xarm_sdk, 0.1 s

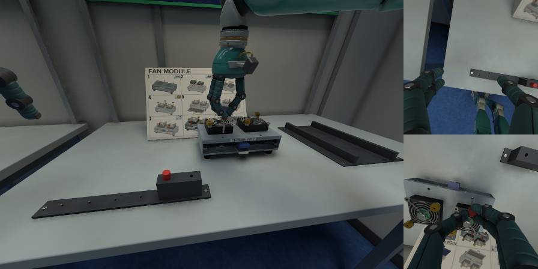R 565 -46 151, 9 2 -100, -43 90 -2, 4, tips 0 -11 145, 12 9 146, -12 11 147. L 372 335 196, 28 7 -96, 30 -96 1, 98, tips 0 58 146, 12 -57 147, -12 -57 146. Base. Head 3 25. Camera 199 4 250, 91 4 -42, 4 -100 0
right.set_servo_cartesian([564.7, -45.9, 151.1, -178.6, 5.4, -154.4])
right.set_gripper_position(27)
right.move_thumb(0.0, -11.3, 145.2)
right.move_index(11.5, 8.8, 145.9)
right.move_middle(-11.5, 10.7, 146.7)
left.set_servo_cartesian([372.0, 335.2, 196.0, 179.3, -16.5, 17.4])
left.set_gripper_position(661)
left.move_thumb(0.0, 58.3, 145.5)
left.move_index(11.5, -57.0, 146.6)
left.move_middle(-11.5, -56.9, 146.5)
base.move(0.0, 0.0, 0.0)
head.move(2.5, 25.0)

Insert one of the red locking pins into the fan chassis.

right.set_servo_cartesian([562.7, -45.9, 142.1, -178.6, 5.4, -154.4])
right.set_gripper_position(0)
right.move_thumb(0.0, 1.0, 140.1)
right.move_index(11.5, 2.1, 143.2)
right.move_middle(-11.5, -2.1, 140.9)
left.set_servo_cartesian([372.0, 335.3, 195.9, 179.3, -16.5, 17.4])
left.set_gripper_position(668)
left.move_thumb(0.0, 58.8, 145.4)
left.move_index(11.5, -57.6, 146.4)
left.move_middle(-11.5, -57.7, 146.3)
base.move(0.1, -0.1, 0.0)
head.move(2.4, 25.0)
